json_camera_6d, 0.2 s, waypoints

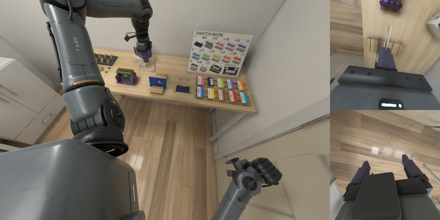R 361 330 574, 0 54 84, 25 82 -52, 94. L -123 -326 718, 0 54 84, 20 -82 53, 1. Base. Head 75 57. Camera 1461, 0 -54 -84
{"right": {"position": [0.361, 0.330, 0.574], "rotation": [0.967, -0.214, 0.137, 0.254, 0.815, -0.521], "gripper": 0.094}, "left": {"position": [-0.123, -0.326, 0.718], "rotation": [-0.980, -0.168, 0.109, 0.200, -0.824, 0.530], "gripper": 0.001}, "base": [0.000, 0.000, 0.000], "head": [1.314, 1.001]}

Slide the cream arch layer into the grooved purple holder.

{"right": {"position": [0.361, 0.330, 0.574], "rotation": [0.967, -0.214, 0.137, 0.254, 0.814, -0.522], "gripper": 0.094}, "left": {"position": [-0.185, -0.327, 0.720], "rotation": [-0.980, -0.169, 0.107, 0.200, -0.823, 0.532], "gripper": 0.000}, "base": [0.000, 0.000, 0.000], "head": [1.313, 1.001]}
